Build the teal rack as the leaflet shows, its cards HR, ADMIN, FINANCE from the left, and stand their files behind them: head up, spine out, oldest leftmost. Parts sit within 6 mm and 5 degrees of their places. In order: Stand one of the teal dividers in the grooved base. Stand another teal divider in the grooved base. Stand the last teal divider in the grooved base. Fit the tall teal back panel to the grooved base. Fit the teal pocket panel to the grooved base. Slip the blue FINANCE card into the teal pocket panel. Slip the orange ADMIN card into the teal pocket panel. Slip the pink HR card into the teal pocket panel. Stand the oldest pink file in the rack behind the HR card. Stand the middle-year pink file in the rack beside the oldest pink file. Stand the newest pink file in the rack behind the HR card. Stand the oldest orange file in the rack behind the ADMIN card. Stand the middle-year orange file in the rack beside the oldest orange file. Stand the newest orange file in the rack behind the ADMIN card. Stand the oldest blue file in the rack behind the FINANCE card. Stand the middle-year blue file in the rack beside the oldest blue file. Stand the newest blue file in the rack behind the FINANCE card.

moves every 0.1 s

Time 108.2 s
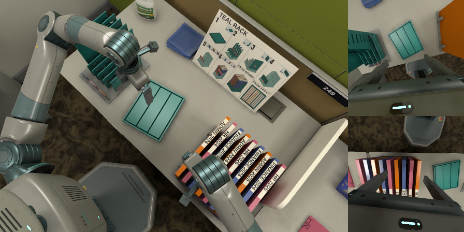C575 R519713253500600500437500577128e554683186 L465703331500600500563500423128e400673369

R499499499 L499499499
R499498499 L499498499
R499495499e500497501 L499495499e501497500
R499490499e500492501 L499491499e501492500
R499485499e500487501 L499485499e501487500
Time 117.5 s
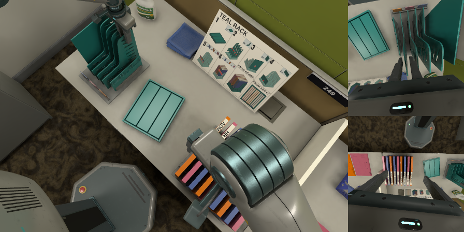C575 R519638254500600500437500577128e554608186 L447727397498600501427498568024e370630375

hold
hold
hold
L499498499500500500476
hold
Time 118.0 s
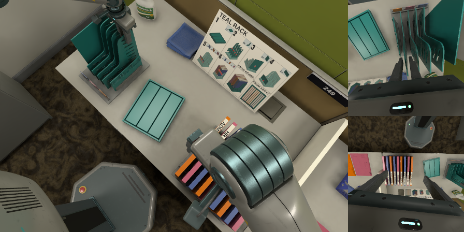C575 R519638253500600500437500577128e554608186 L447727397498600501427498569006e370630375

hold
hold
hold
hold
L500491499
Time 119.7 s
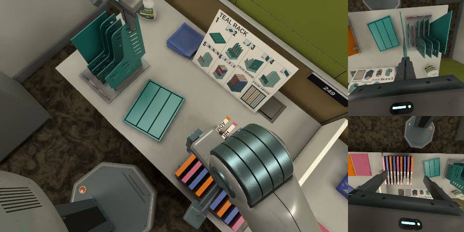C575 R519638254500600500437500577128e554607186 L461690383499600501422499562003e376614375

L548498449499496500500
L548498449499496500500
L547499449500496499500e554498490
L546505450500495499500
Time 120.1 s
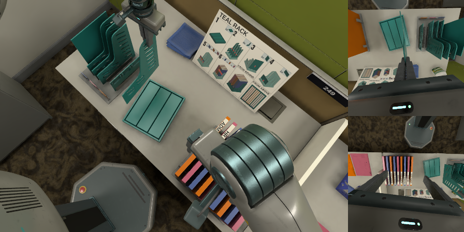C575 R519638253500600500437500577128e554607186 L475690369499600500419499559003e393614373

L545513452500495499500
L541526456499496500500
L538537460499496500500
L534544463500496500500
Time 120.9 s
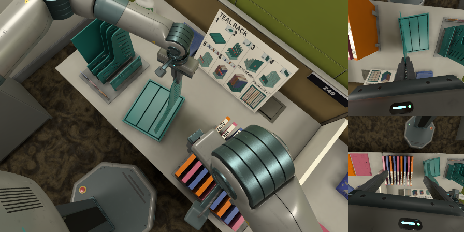C575 R520638253500600500437500577128e554607186 L502713341500600500413500550003e421627363

L506523491
L501512496
L499505499
hold
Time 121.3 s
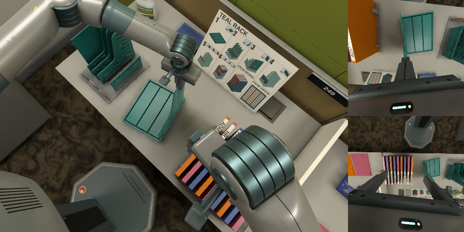C575 R519638253500600500437500577128e554607186 L504720339500600500413500550003e424631361

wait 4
L498499500
hold
hold
L497503500
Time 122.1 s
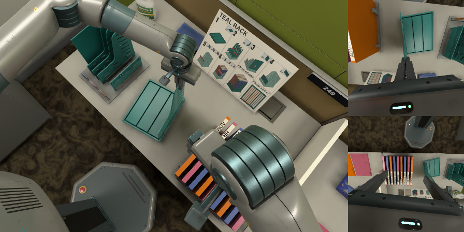C575 R519638253500600500437500577128e554607186 L504720339500600500413500550003e424631361

L497507500499499500500
L497511500
L498513499
L500516498500500501500
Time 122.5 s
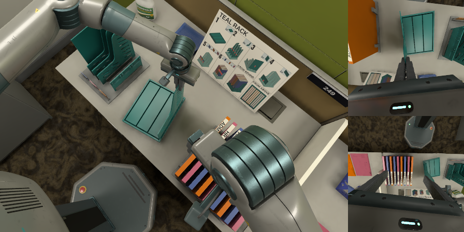C575 R519638253500600500437500577128e554607186 L503723340500600500413500549003e423633361

L501517497501500502500e514507491
L502513498e512505492
hold
hold
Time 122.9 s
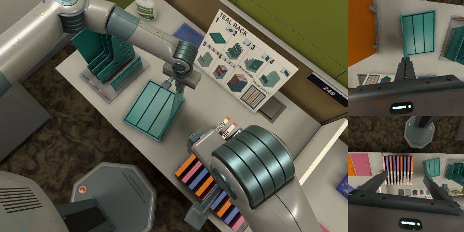C575 R520638253500600500437500577128e554607186 L504728339499600500413499549003e426635359

hold
hold
hold
L499501500500500500521
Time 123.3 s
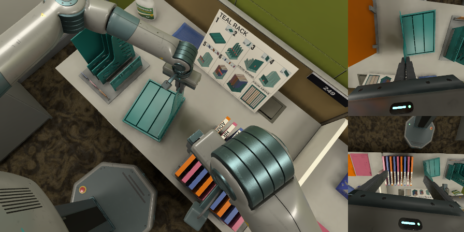C575 R519638253500600500437500577128e554607186 L504728339499600500413499549003e426635359

hold
hold
hold
L498498499
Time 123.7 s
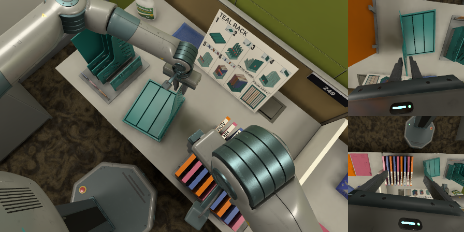C575 R520638253500600500437500577128e554607186 L504729339498600500413498550024e426635359

L498498499
hold
hold
hold
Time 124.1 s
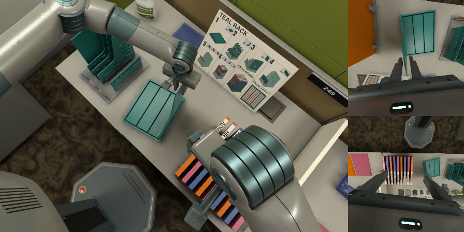C575 R519638253500600500437500577128e554607186 L504728339498600500413498549024e426635359

L499491499
L499482499
L499467500
L497458502
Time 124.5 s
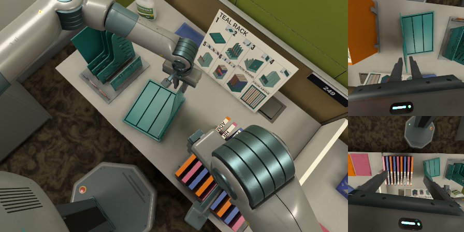C575 R520638253500600500437500577128e554607186 L504722339499600500413499550024e426632360

L488458510500501500500
L478463520500502500500
L467469531500504500500
L460471539500505500500
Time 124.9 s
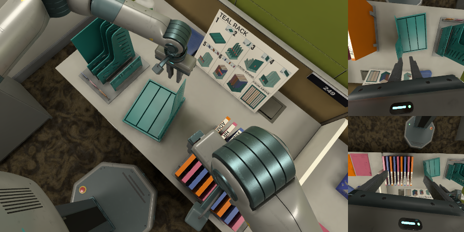C575 R520638253500600500437500577128e554607186 L497710346499600501415499552024e418625364

L455473543500505500500
L453476545500505500500
L451483546500505501500
L451489547500505501500e452492514
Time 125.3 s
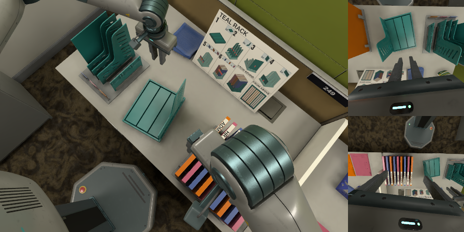C575 R519638253500600500437500577128e554607186 L482703361499600501418499557024e401620371

L450494547500505501500
L450497548500505500500
L450500548500505500500
L450502548500505500500
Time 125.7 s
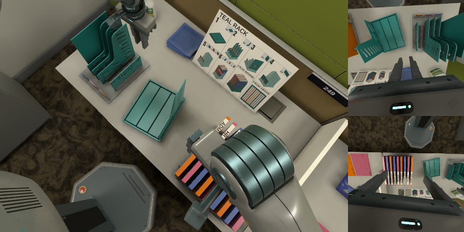C575 R519638253500600500437500577128e554608186 L465702378499600501421499562024e383619375

L450505547501505500500
L450508547501505500500e461503501
L451511546501505500500e465504500
L454513544500505500500e470503499
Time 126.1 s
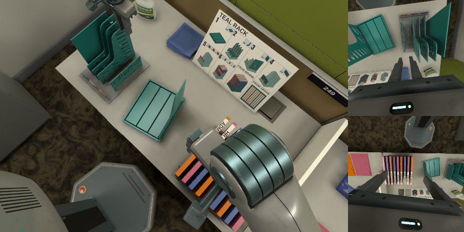C575 R519638253500600500437500577128e554607186 L449705394499600501425499566024e369620375

L461517536e479506499
L472519527501502500500e488509499
L483520515
L492517506501501501500
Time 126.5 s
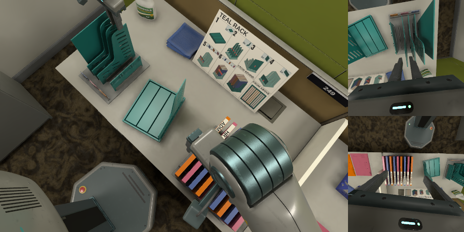C575 R519637254500600500437500577128e554607186 L440711402499600501427499568024e362622375

L497511501
L500504499
hold
hold
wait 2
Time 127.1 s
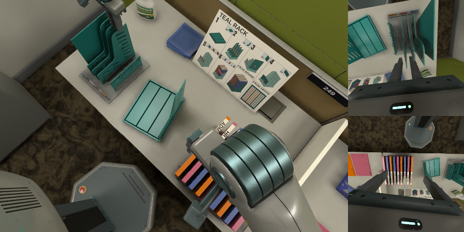C575 R519638254500600500437500577128e554607186 L439714403499600501427498569024e362624375

L500499498
L501499497
hold
hold
L500498498
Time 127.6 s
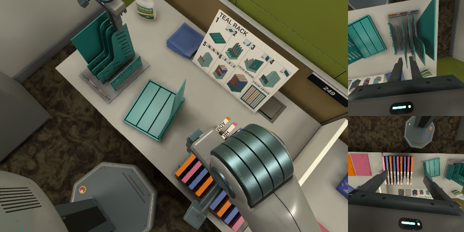C575 R519638254500600500437500577128e554607186 L440714403499600501427498569024e362624375

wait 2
L500505499
L500514500
L500525500
L500531500
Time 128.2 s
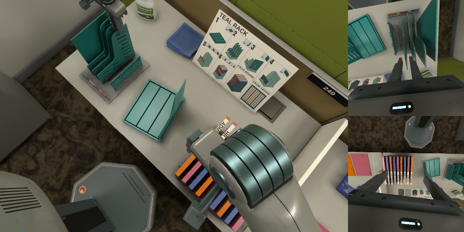C575 R519638253500600500437500577128e554607186 L440717403499600501427498569024e364626375

L499529499
L499522499
hold
hold
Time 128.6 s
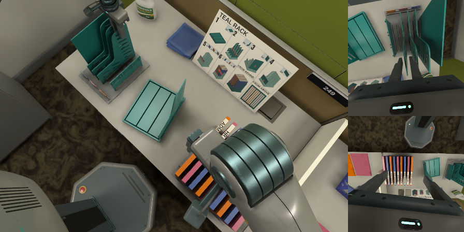C575 R519638254500600500437500577128e554607186 L440727403498600501427498569024e365629375

hold
hold
hold
L500499499500500500476
hold
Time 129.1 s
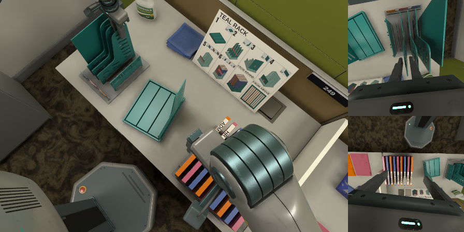C575 R519638254500600500437500577128e554607186 L440727403499600501427498569009e365630374

hold
hold
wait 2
L500491498
L500482498
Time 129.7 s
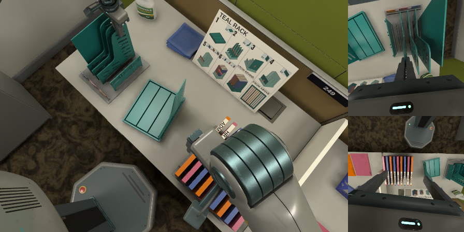C575 R519638254500600500437500577128e554607186 L440726403499600501427498569003e365630374

L500464498
L500449498
L500437498e494474501
L501435496e496473501
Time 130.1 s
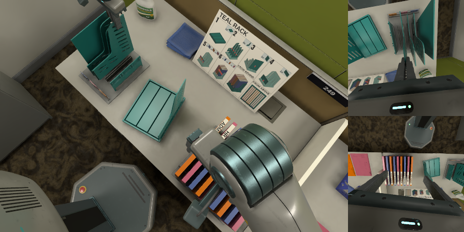C575 R519638254500600500437500577128e554607186 L440713403499600501427498569003e362624375

L507444489500499500500
L514458481500498500500
L526474469500496500500
L535487458499495500500
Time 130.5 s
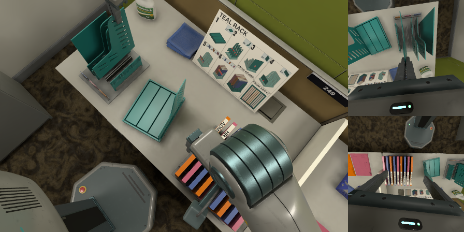C575 R519637254500600500437500577128e554607186 L445697397499600501425498566003e363617375

L542494451499494500500
R500500498 L544497448499494500500e540497500
L545498447499494500500
L545498447500494500500
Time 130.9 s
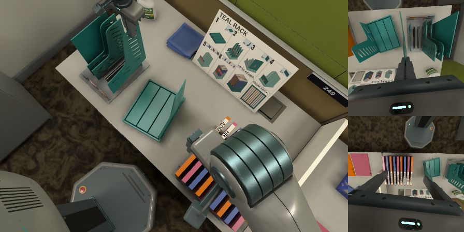C575 R519638254500600500437500577128e554608186 L458697382499600501421499562003e374617375

L545499447500494499500
L544503447500494499500
L542513450499494499500
L540524453499495500500
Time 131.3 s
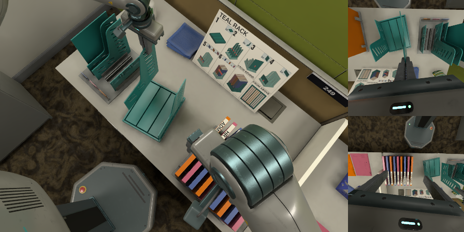C575 R519638253500600500437500577128e554608186 L475699363500600501417500555003e390617374

L537534456499495500500
L534539459499495500500
L529540464e540521487
L523537470500497500500
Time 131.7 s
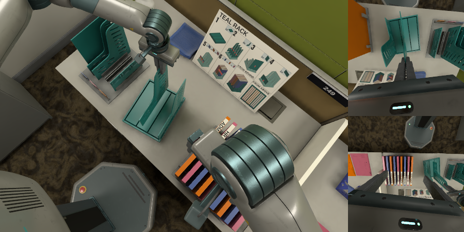C575 R519638253500600500437500577128e554608186 L487712350500600500414500551003e404624370

L515529481
L507521489
L502512496
hold
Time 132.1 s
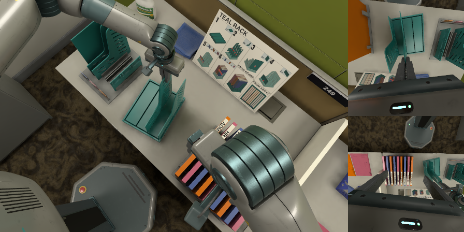C575 R519638253500600500437500577128e554608186 L490719347500600500413500550003e410628368

hold
hold
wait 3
L498499500
hold
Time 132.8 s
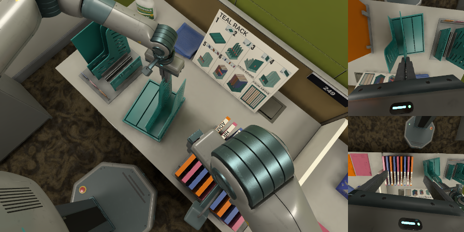C575 R519638253500600500437500577128e554608186 L490720347500600500413500550003e410629368

hold
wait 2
L498502499
L498506500
L498510500
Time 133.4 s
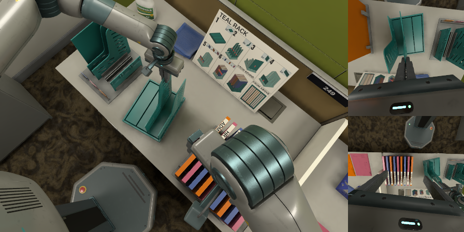C575 R519638253500600500437500577128e554608186 L490720347500600500413500550003e410629368

L498512499
L500515498
L502516497500500501500
L502512497
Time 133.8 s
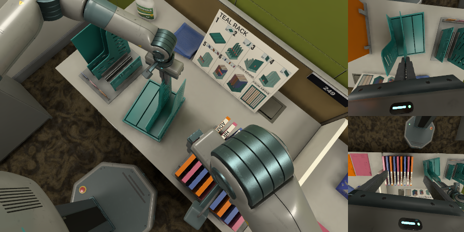C575 R519638253500600500437500577128e554608186 L489725347500600500413500550003e411632367

L501506498
hold
hold
hold
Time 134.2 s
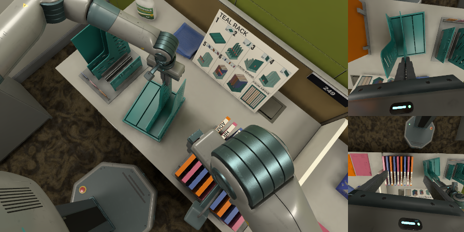C575 R519638253500600500437500577128e554608186 L490728347499600500413499550003e412633366

L499499499500500500521
hold
hold
hold
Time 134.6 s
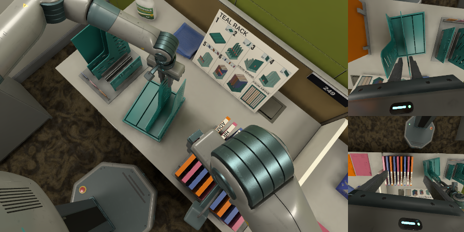C575 R519638253500600500437500577128e554608186 L490728347498600500413499550024e412633366

hold
hold
L499491499
L499481499
L499467500
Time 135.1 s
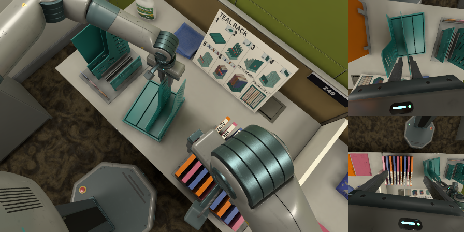C575 R519638253500600500437500577128e554608186 L490725347499600500413499550024e412632366

L497460502
L488465512500501500500
L477476523500502500500
L465487536500504500500e463489513
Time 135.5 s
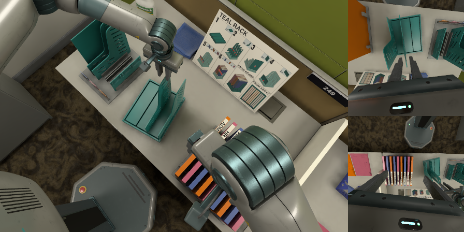C575 R520638253500600500437500577128e554608186 L487714350499600501414499550024e407626369

L457492545500505500500
L453494550500506500500
L451494552500506500500
L451494552500506500500
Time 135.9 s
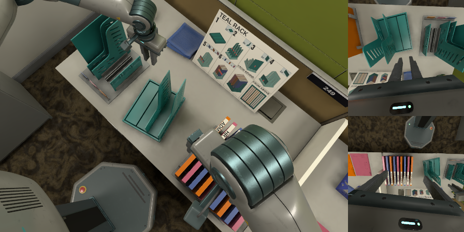C575 R519638253500600500437500577128e554608186 L473712366499600501417499556024e391624373

L451494551500506500500
L451494552501506500500e457495504
L451494552501506500500
L451494552501505500500
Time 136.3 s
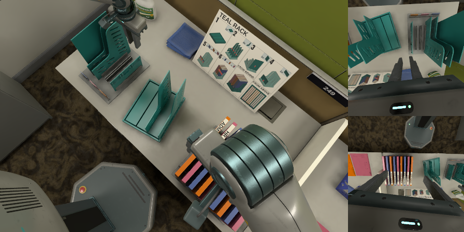C575 R519638253500600500437500577128e554607186 L457710384499600501421499562024e374622375

L451494551500505500500
L451494550500505500500
L453495548501506501500
L461501540501505501500
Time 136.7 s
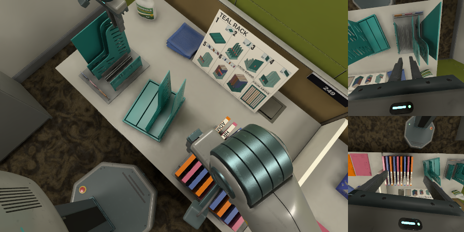C575 R519638254500600500437500577128e554608186 L442709399500600500425500566024e361622375

L472508529
L483513517
L492514507501501500500
L497510502
